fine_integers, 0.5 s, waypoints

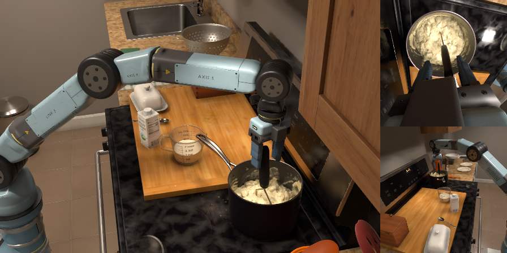R 900 -350 206, -6 -2 -100, -94 -33 6, 56. Camera 536 -1292 941, 15 83 -53, 98 -20 -4
89985,-35006,20604,25219,-17861,-505,5639

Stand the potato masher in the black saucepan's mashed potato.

87261,-33620,30490,25219,-17861,-518,5639
